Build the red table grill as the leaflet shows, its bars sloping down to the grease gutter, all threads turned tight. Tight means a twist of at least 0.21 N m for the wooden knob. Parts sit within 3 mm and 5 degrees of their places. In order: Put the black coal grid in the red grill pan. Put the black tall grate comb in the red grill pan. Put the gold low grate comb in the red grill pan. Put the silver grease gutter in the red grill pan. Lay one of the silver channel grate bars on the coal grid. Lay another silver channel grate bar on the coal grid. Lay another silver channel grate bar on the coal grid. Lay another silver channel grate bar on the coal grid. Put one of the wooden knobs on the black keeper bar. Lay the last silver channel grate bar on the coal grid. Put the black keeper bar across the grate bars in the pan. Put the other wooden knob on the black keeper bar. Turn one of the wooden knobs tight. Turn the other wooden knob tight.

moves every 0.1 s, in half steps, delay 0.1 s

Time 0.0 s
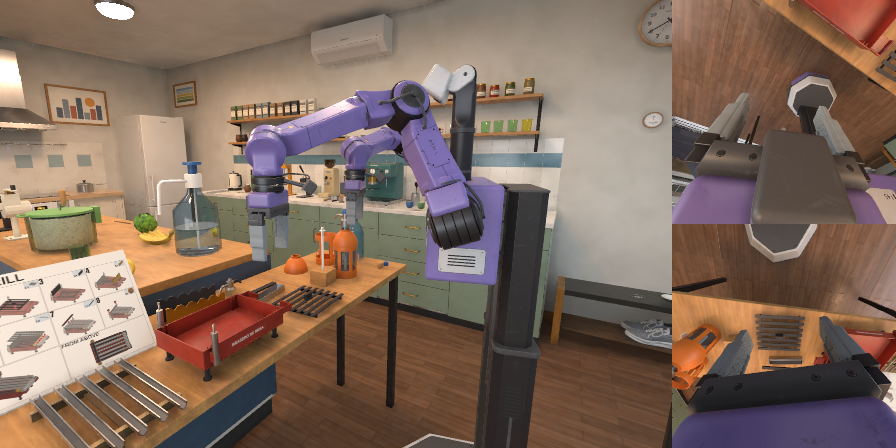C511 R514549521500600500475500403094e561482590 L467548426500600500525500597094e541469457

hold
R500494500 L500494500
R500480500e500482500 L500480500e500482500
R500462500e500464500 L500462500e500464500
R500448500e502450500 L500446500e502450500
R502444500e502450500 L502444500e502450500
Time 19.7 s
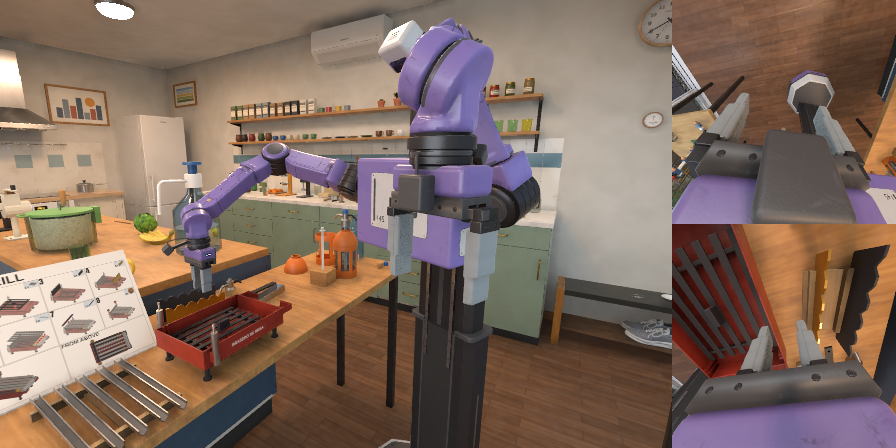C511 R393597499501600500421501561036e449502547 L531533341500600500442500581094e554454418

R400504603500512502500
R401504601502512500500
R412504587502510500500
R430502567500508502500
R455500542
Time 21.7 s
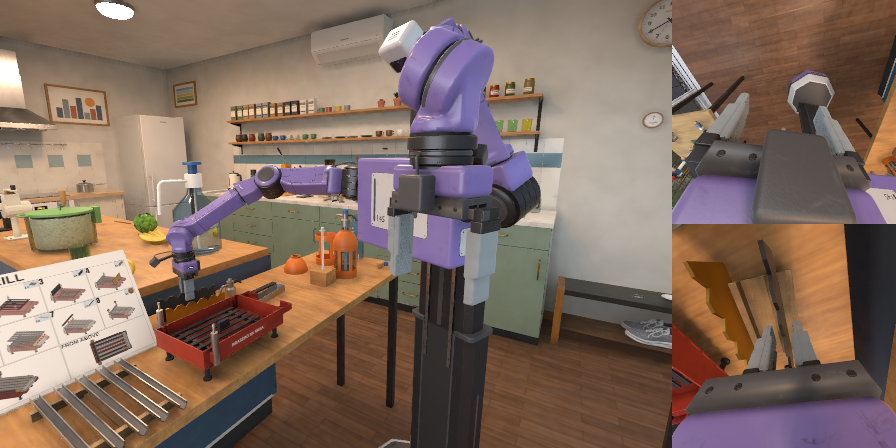C511 R373614519500600501428500570026e444519539 L531533341500600500442500581094e554454418

hold
R500500500
hold
R500500500500500500474
hold
hold
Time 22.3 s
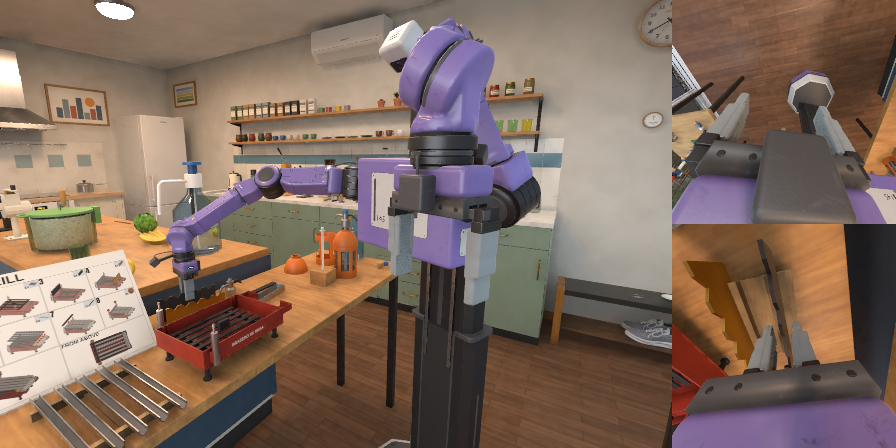C511 R373614520500600501428500570003e444519539 L531533341500600500442500581094e554454418

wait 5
R500498500
hold
hold
R500470500
R502438496500502500500
R511406473500514500500e508434517
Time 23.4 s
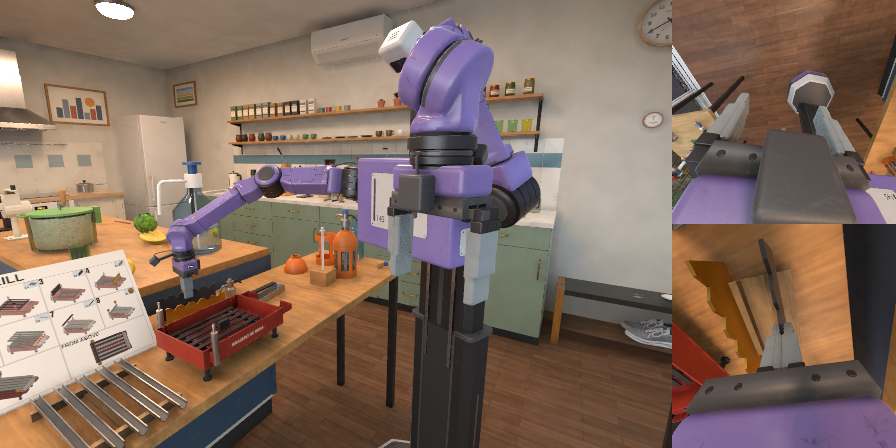C511 R373610519500600501428500570004e445516540 L530533341500600500442500581094e554454418

R525390445500528500500e512422513
R540396413500546500500e512424501
R551410391500558500500e511432489
R556430378500564500500e507444473
R557440372500566500500e505450459
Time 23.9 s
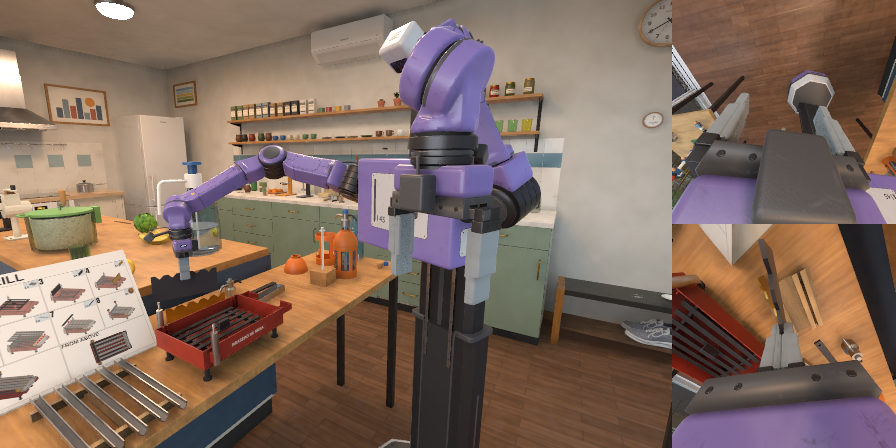C511 R382589500500600501458499591004e447499540 L531532341500600500442500581094e554454418

R557448372500568500500e504456449
R559448370498568500500e505458441
R561448370498570500500
R561450370498570500500
R561458370500570500500
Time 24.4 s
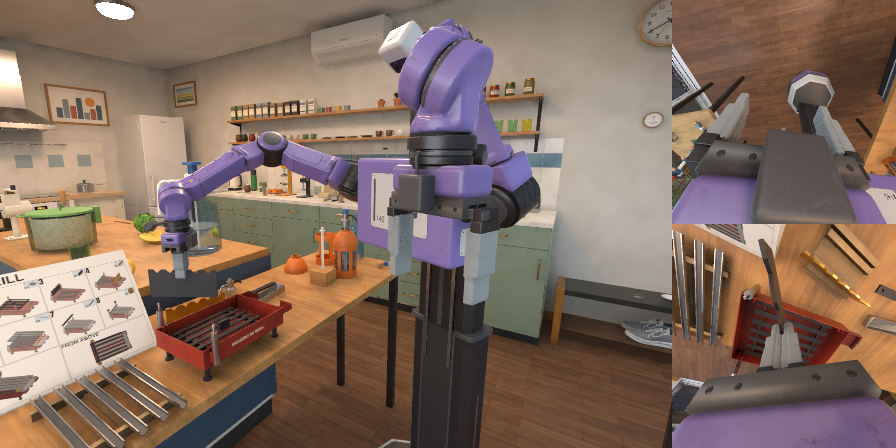C511 R395577469500600500513500599004e448490526 L531533341500600500442500581094e554454418

R557476374500568500500
R548524393500556500500
R535570423500542500500
R519590459500524500500
R506578485
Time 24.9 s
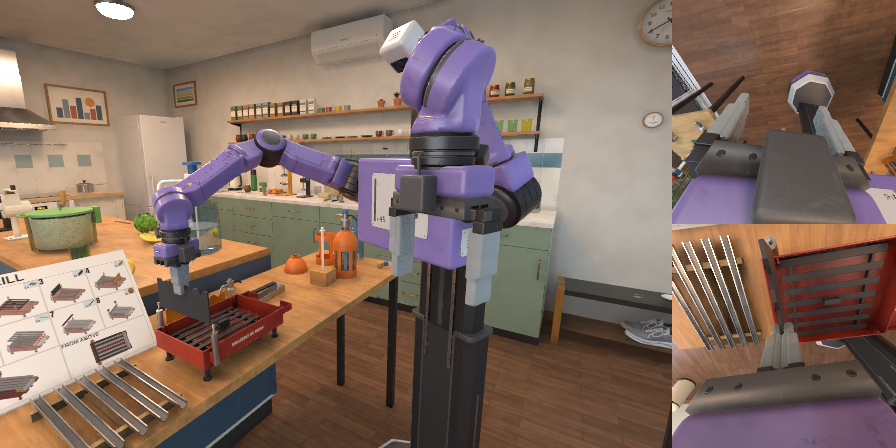C511 R405587446500600501552499585004e448494509 L531533340500600500442500581094e554454418

R500546500498502500500
hold
hold
hold
hold
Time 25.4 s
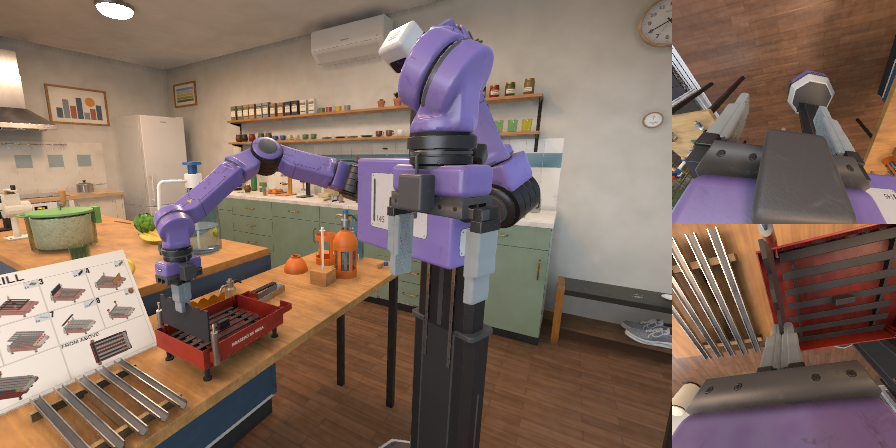C511 R405591447500600500552500585004e447497508 L531533341500600500442500581094e554454418

R498512502
R498528502
R500540502
R500538500
R500540500498502500500
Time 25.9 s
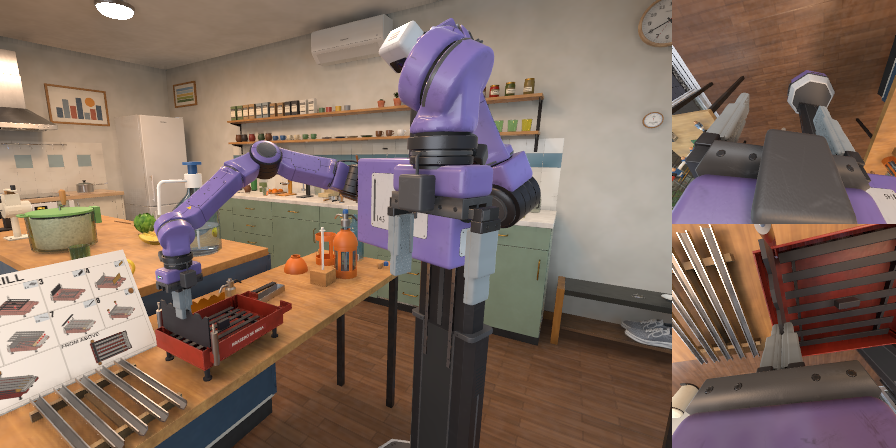C511 R405598447500600500552500585004e446501507 L531533341500600500442500581094e554454418

R500538500
R500534500
R500526500
R500514498
hold
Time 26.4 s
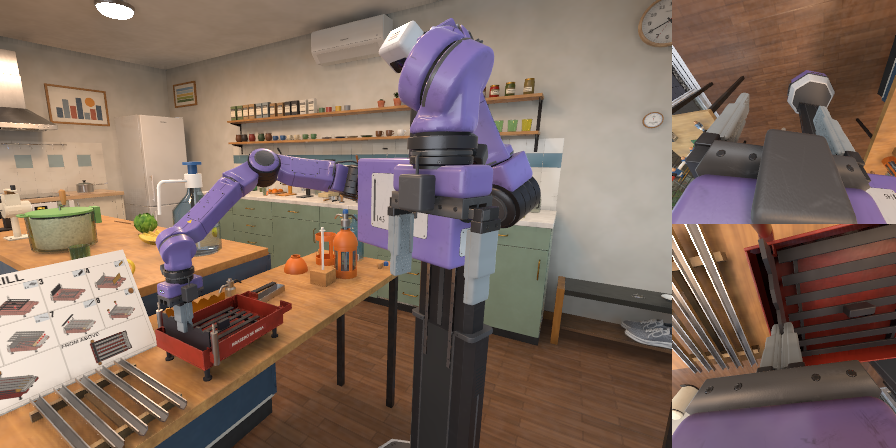C511 R405605447501600500553500585004e446506505 L531533341500600500442500581094e554454418

hold
hold
R500498500500500500510
hold
hold
hold
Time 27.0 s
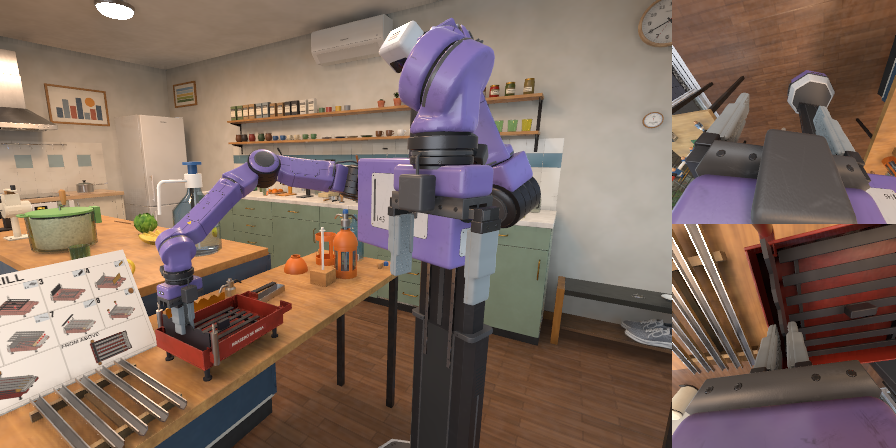C511 R404605447501600500552500585014e446506505 L531533341500600500442500581094e554454418

R500486500
R500456500
R492434519500490500500
R480428555500470500500e502448552
R467450593500448500500
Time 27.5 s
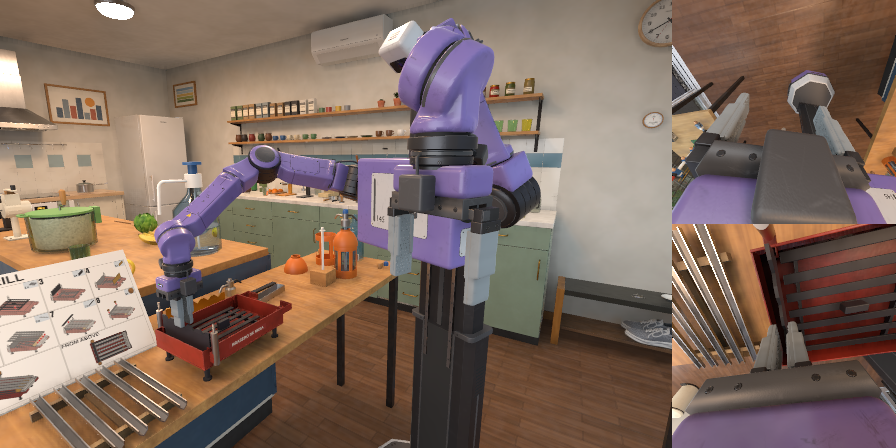C511 R404597449500600500549500587014e446499510 L531533341500600500442500581094e554454418

R456480620500432500500
R450510635500422500500
R445520642500418500500
R446522639500418500500
R446518639502418500500
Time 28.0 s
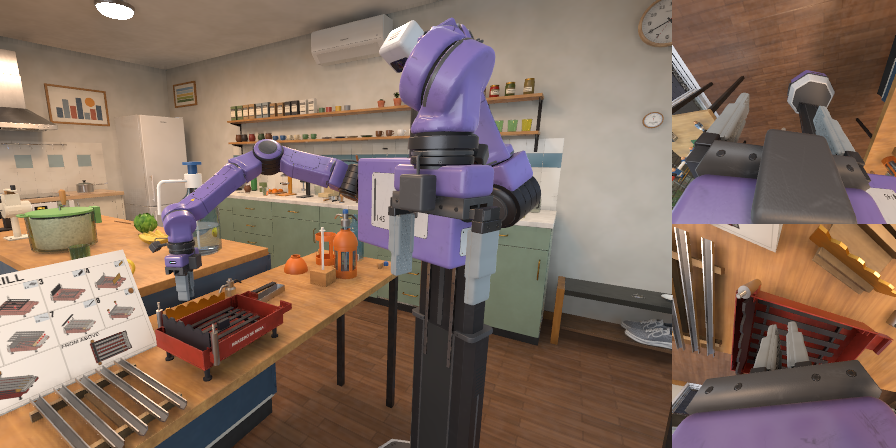C511 R393595478500600499494501600014e445499532 L530533341500600500442500581094e554454418

R448518637502418500500
R448518637500420502500
R454518622500428502500
R464514599500442500500
R475510563502462500500
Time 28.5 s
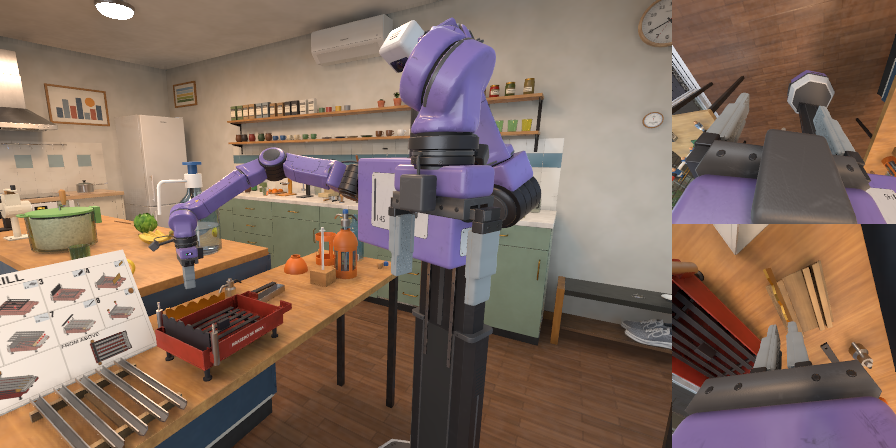C511 R381599509500600499437500577014e447506545 L531532341500600500442500581094e554454418

R487504530
R497500506500494502500
hold
hold
hold
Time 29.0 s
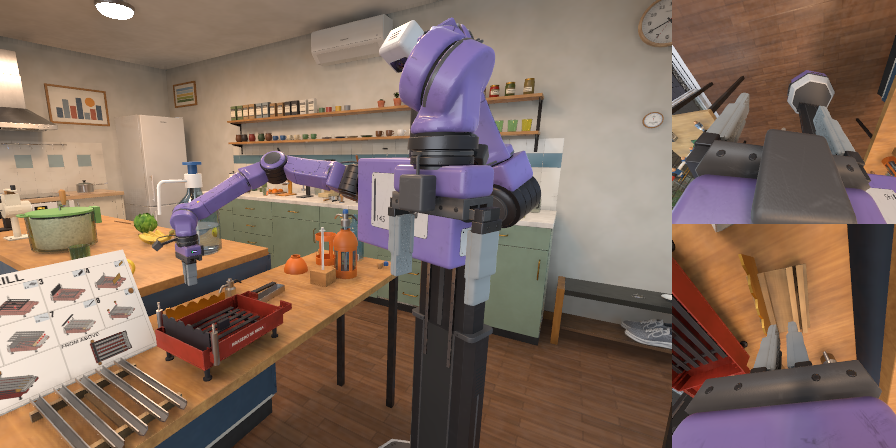C511 R379600515500600500428500569014e447507546 L531533341500600500442500581094e554454418

R512516484502500500512
R527534471
R536556461
R534566466500502498500
R521566477
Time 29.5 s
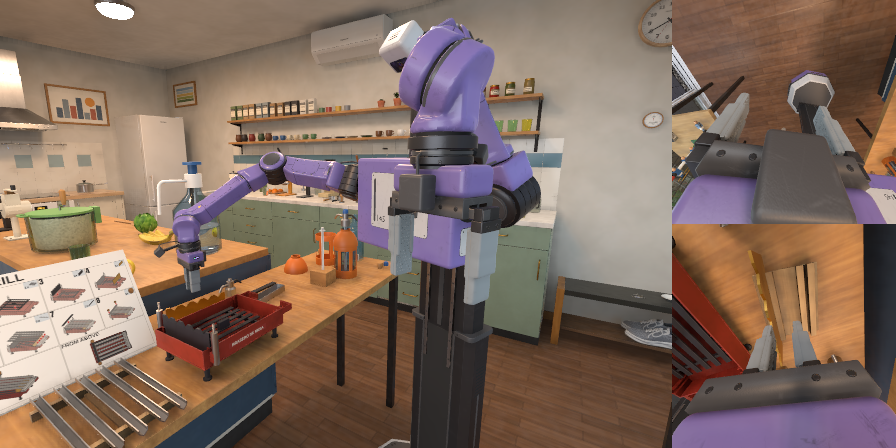C511 R384607510500600501428499569026e446509544 L531533341500600500442500581094e554454418

R509556489
R502536500
hold
hold
hold
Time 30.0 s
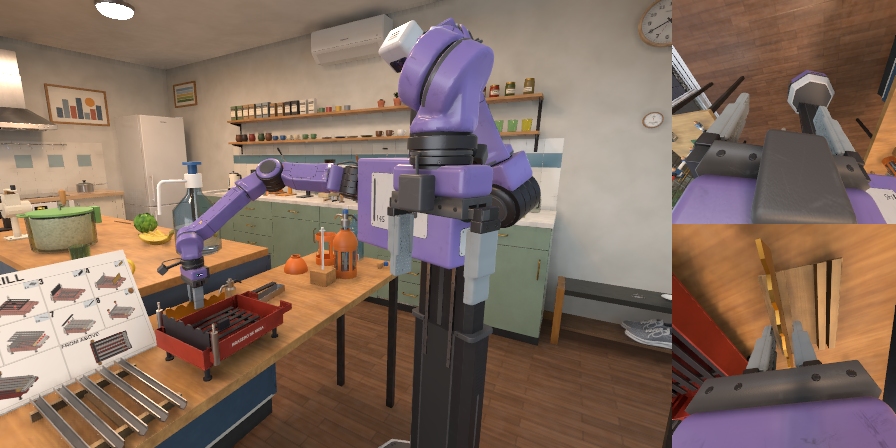C511 R386617508501600500428500570026e445513541 L530533341500600500442500581094e554454418

hold
R500500500500500500474
hold
hold
hold
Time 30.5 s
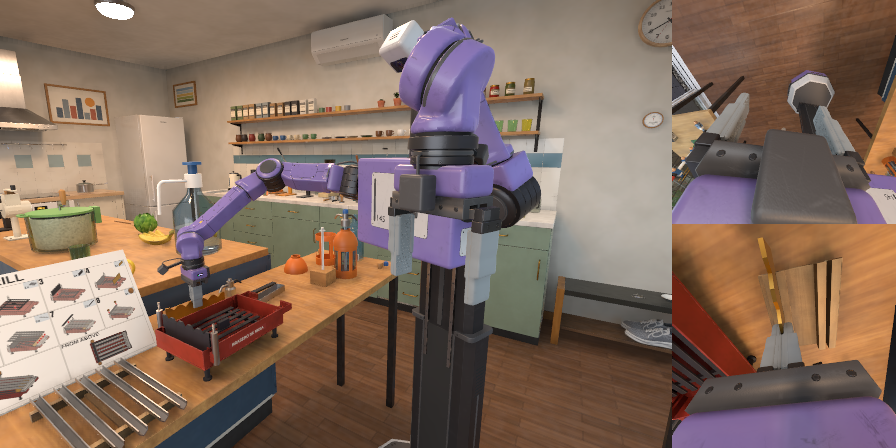C511 R386616508501600500428500570004e445513542 L531533341500600500442500581094e554454418

hold
hold
R500474500
R502444500e510460515
R515408494500512502500
R535386492500526500500
